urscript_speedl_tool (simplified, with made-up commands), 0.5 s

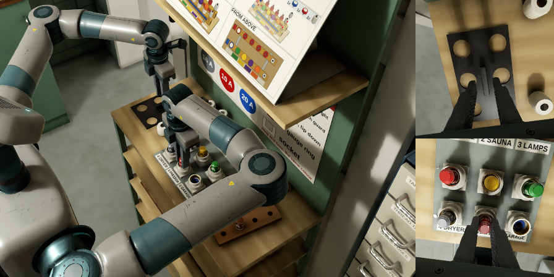R -84 1144 866, 0 100 0, 55 0 -84, 20. L -161 1147 1145, 1 100 0, 54 0 -84, 30. Base. Camera 1202, -1 77 64, 100 1 0

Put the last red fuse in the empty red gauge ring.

right: speedl(in_tool([0.000, 0.000, 0.000, 0.00, 0.00, 0.00]), a=5)
right: rq_move(163)
left: speedl(in_tool([0.000, 0.000, 0.000, 0.00, 0.00, 0.00]), a=5)
left: rq_move(196)
set_base([0.000, 0.000, 0.000])
